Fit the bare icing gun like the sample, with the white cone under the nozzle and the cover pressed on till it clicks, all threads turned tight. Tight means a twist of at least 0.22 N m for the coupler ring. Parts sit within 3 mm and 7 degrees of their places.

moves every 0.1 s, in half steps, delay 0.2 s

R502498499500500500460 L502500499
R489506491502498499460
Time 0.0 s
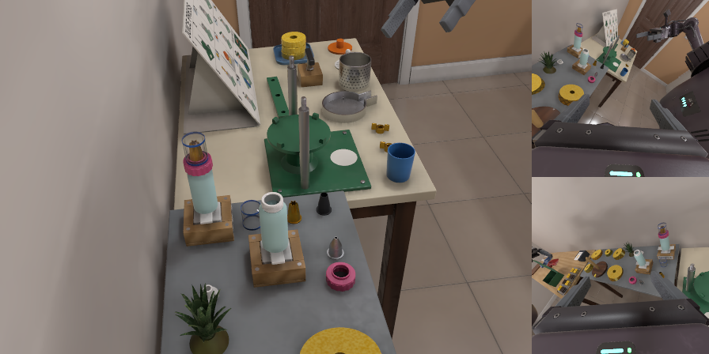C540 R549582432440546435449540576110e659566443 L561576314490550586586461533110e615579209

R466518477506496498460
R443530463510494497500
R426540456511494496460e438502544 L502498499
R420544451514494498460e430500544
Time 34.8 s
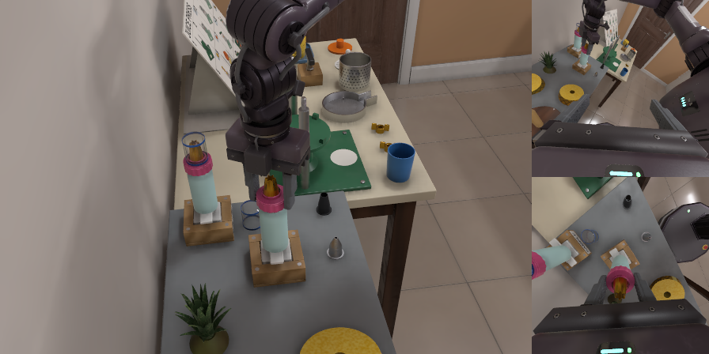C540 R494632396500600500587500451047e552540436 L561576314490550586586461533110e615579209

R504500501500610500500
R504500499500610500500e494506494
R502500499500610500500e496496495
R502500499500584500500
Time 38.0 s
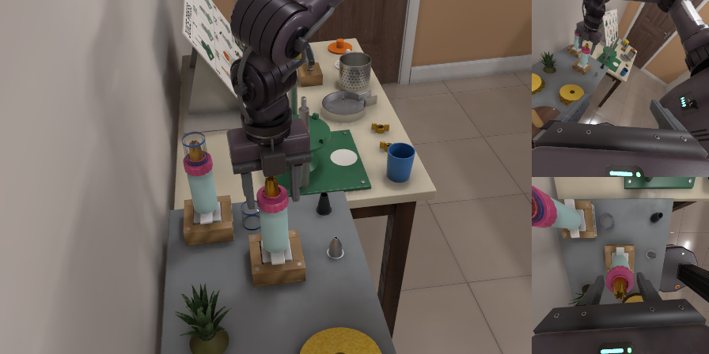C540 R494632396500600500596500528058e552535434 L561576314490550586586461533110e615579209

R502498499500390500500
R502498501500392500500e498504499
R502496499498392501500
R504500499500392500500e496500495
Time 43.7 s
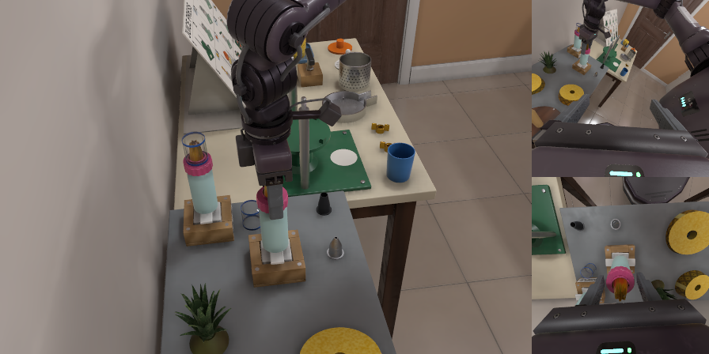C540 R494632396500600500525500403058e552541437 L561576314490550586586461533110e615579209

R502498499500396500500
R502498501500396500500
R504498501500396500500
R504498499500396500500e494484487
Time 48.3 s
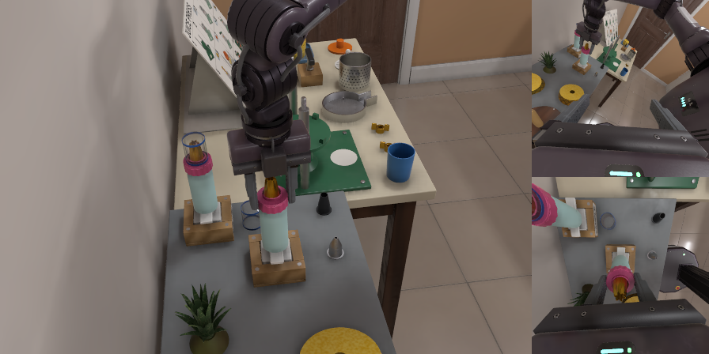C540 R494633396500600500599501510047e552542437 L561576314490550586586461533110e615579209

R504498501500604500500e496496495
R504498501500604500500
R504500499499604498500e494506494
R504500499499606498500e493496490
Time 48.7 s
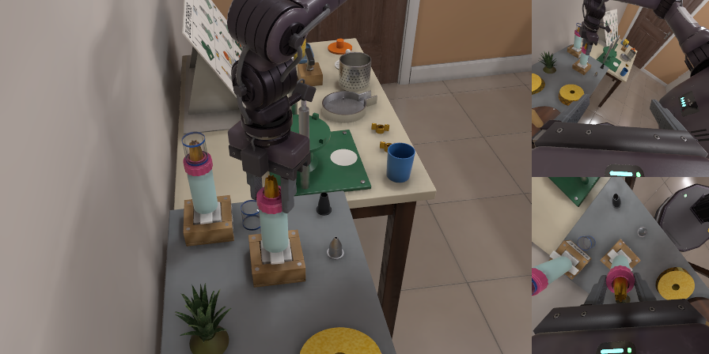C540 R494633396499600500577501436047e552541437 L561576314490550586586461533110e615579209

R504500499499604498500
R504498501499604498500e494504494
R502498501500598500500
R502500499500560500500
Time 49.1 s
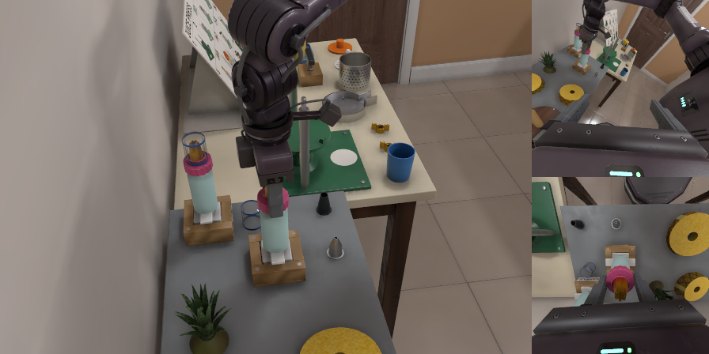C540 R494633396500600500508500400047e552541437 L561576314490550586586461533110e615579209

R502500499500522500500
hold
hold
R502498501500504500513
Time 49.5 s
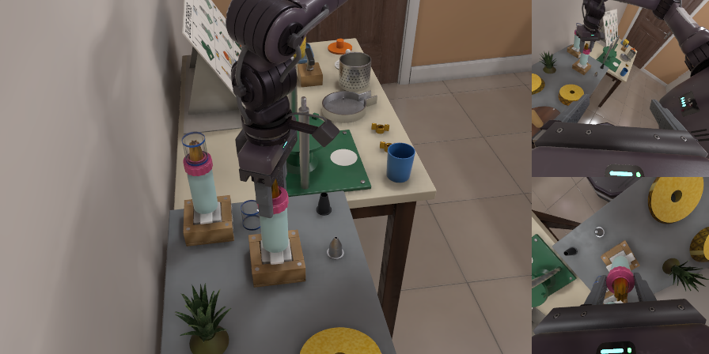C540 R494633396500600500464500407047e552542437 L561576314490550586586461533110e615579209

hold
hold
hold
hold
hold
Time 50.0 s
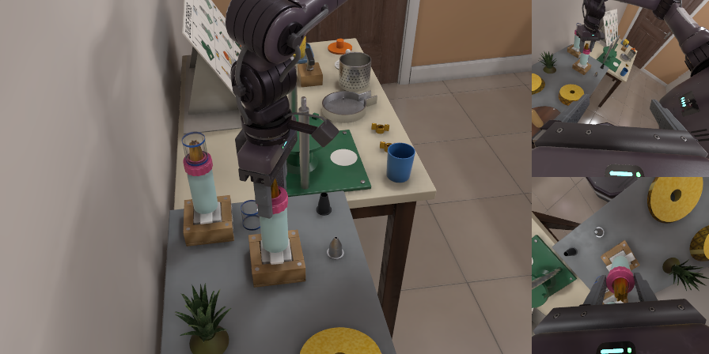C540 R494633396500600500463500407056e552542437 L561576314490550586586461533110e615579209

R502500499500492500500
R502498499500456500500
R502496499500420500500
R502494499500402500500e495486491
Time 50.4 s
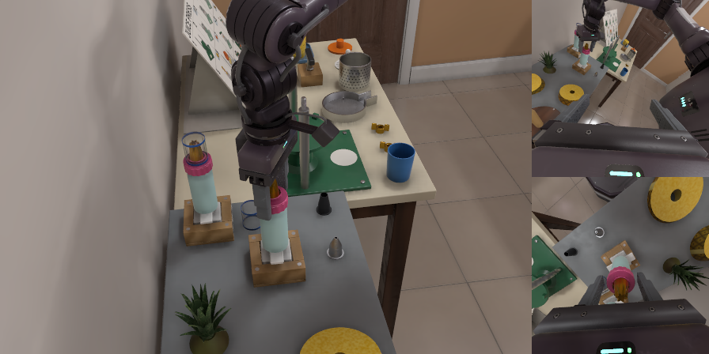C540 R494633396500600500464500407060e552542437 L561576314490550586586461533110e615579209

R502494499500398500500
R502494499500398500500
R502494499500400500500e498482492
R502494499500400500500
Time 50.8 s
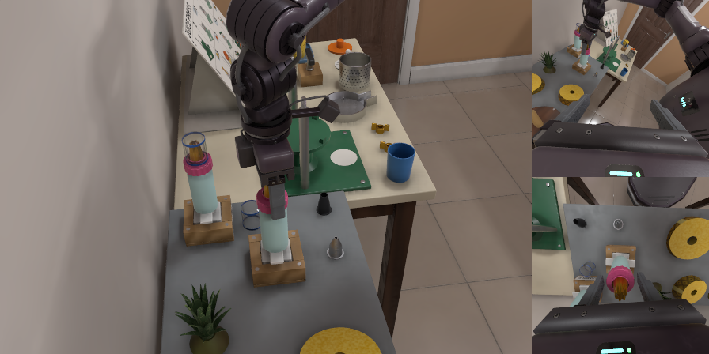C540 R494632396500600500532500405060e552540436 L561576314490550586586461533110e616579209

R502494499500400500500
R504496501500398500500e497484490
R502494501500398500500
R502494499500400500500
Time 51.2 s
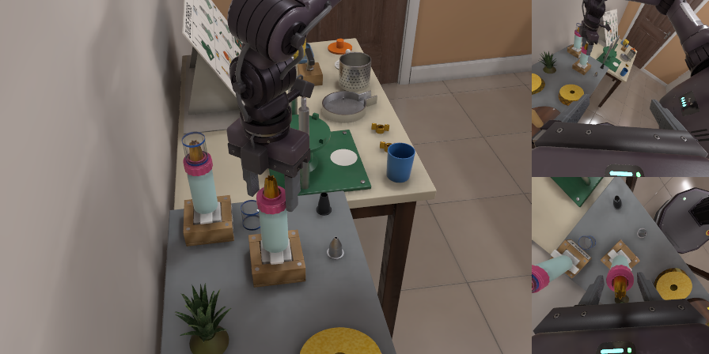C540 R494631396500600500589500454060e552537435 L561576314490550586586461533110e616579209

R502494499498400501500
R502494501498400501500
R502494501500400500500e496498495
R502494499500398500500e494506495
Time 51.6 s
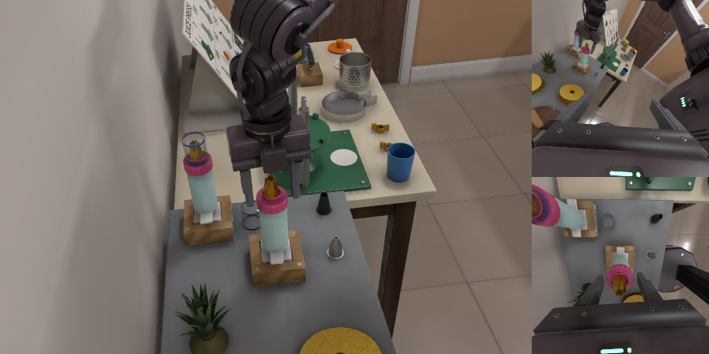C540 R494630396500600500596500530060e552533434 L561576314490550586586461533110e615579209

R502492499500406500500
R501468502501442502500
R495442506502478506494
R479434521503490516500
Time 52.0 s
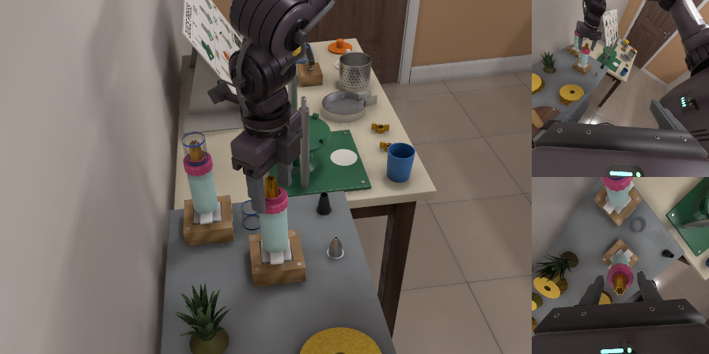C540 R494629396500600500550500587060e552533434 L561576314490550586586461533110e615579209

R464438538504486526500
R459458544505484530500
R461480543506484532500
R471500540506484534500e537538547
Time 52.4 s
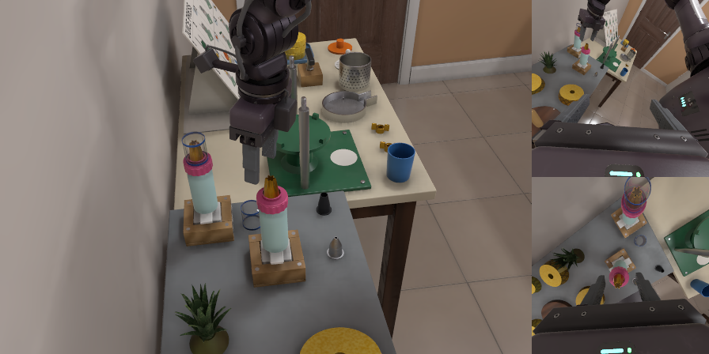C540 R489616401489599501536503593054e558529438 L561576314490550586586461532110e615579209

R478514536504484534500e544558554
R486528536504484534500e549566552
R493538531506482534500e556558546
R501552529506482534500e558556541
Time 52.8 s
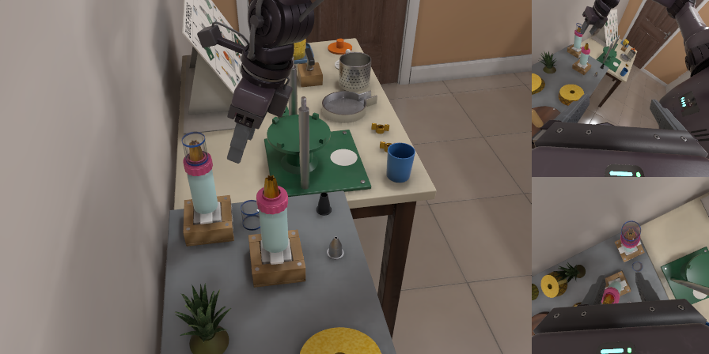C540 R482616410464593502523506597054e567536449 L561576314490550586586461533110e615579209

R506564525504484534500e564554537
R513574521504484534500e565544528
R518584519504482534500e554534519
R522590518504484534500e530526508
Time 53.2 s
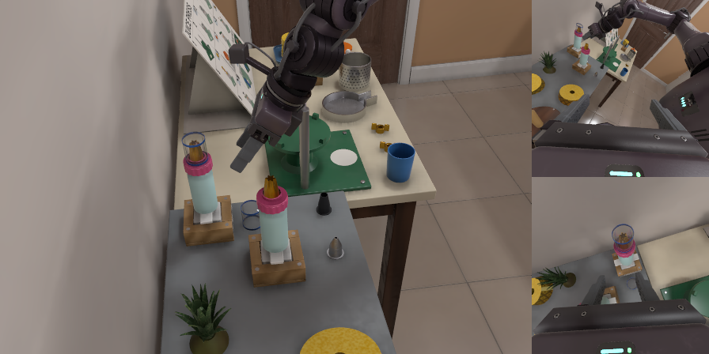C540 R481627416442581500508506599054e581549458 L561576314490550586586461533110e615579209

R524590518506486532500e504522499
R522576512504486526500e486524494 Le497504503
R519558507501488518500e479522492
R515538502502494512500e483518493 Le501494498
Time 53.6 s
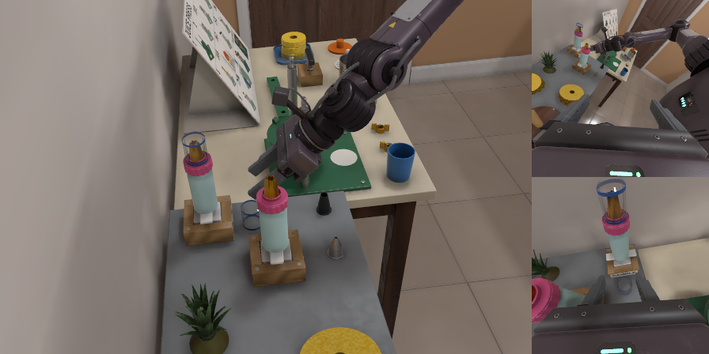C540 R485646421424565496496502600054e588555461 L562576314490550586586461533110e615579209

Re493510496
hold
hold
R493512496
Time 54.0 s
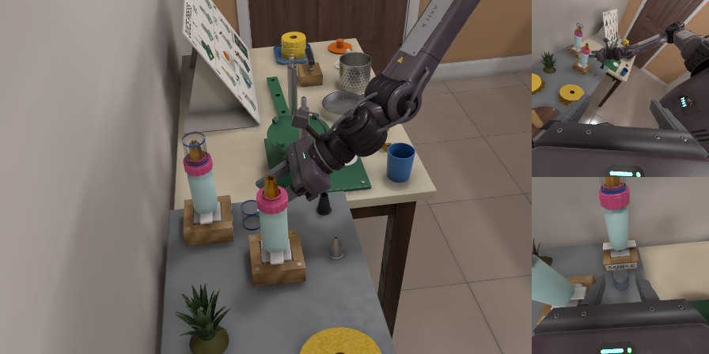C540 R487654422419558493491500600054e586558460 L561576314490550586586461533110e615579209

R482528497
R478534496
R479530498500498500500
R485524498
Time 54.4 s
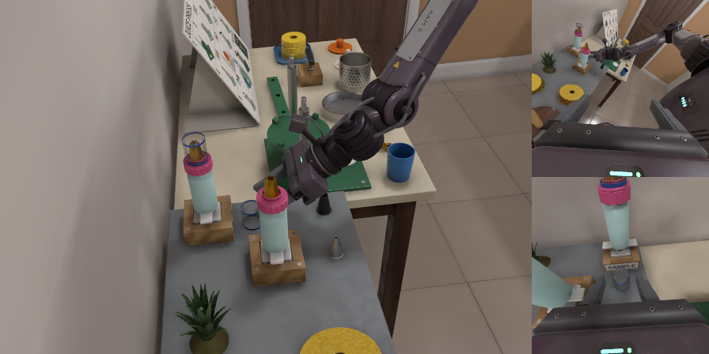C540 R485658422419558493491500600054e582560458 L562576314490550586586461533110e616579209

R491516497
R497506497
hold
hold
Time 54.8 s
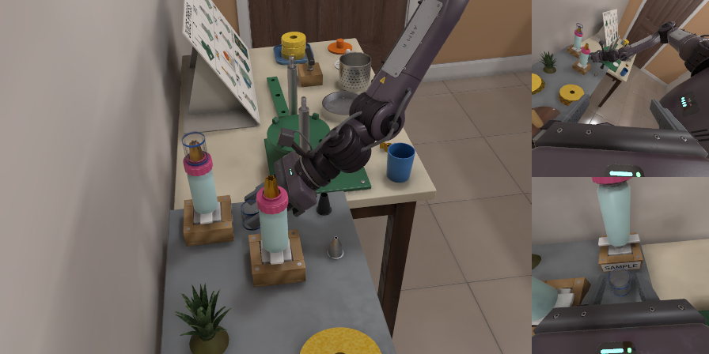C540 R481664422419558492490500600054e576563455 L561576314490550586586461533110e616579209

R502498499500500500471
hold
hold
R502498499
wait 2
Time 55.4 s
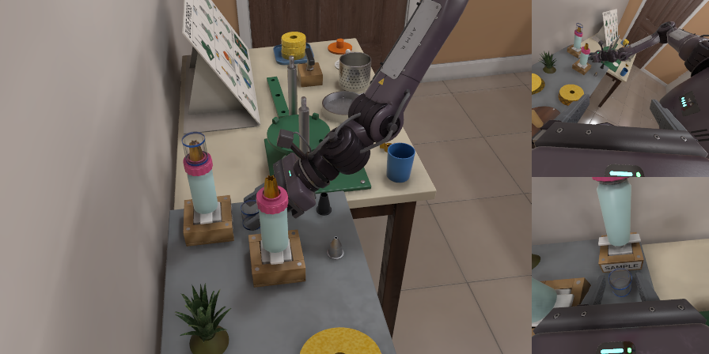C540 R481664422419558492490500600050e576563455 L561576314490550586586461533110e616579209

R502494499
R502472499
R504444499500502500500
R508420493
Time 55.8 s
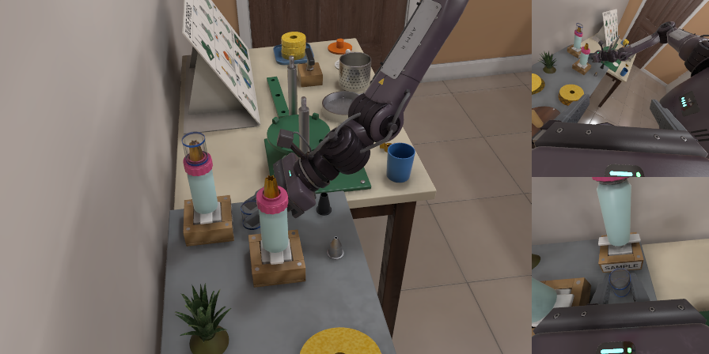C540 R481664422419558492490500600034e576563455 L561576314490550586586461533110e616579209

R513404488499502502500
R516398483499504504500
R518400478501504504500
R519402473501506504500
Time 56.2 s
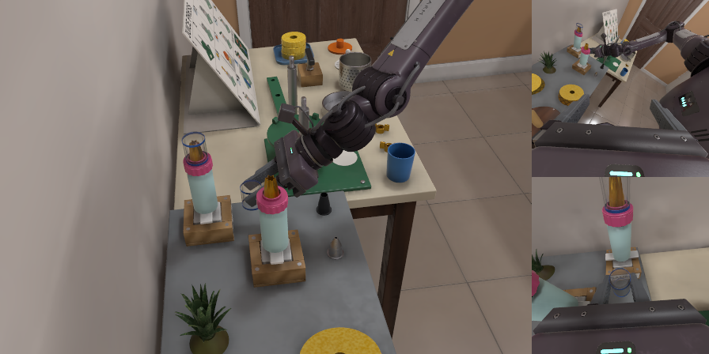C540 R482647421418557493492500600034e586557460 L561576314490550586586461532110e616579209

R520402471499506504500
R521406464500506506500
R524412455500508506500e521500502
R525430438499510509500e493506498
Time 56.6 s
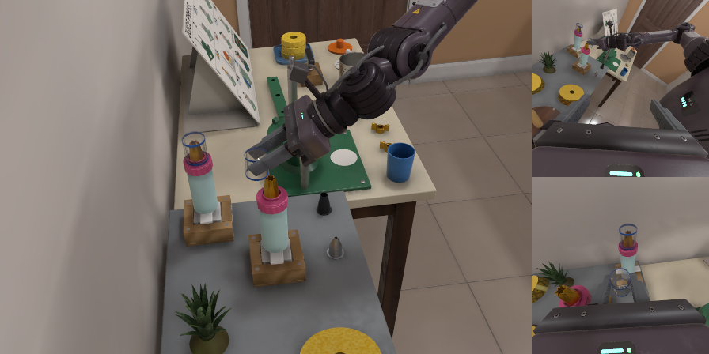C540 R486626415417555497496500600034e598553463 L561576314490550586586461532110e616579209

R524452428499512509500
R518490436500510508500
R511520453502506506500
R508536477501504502500
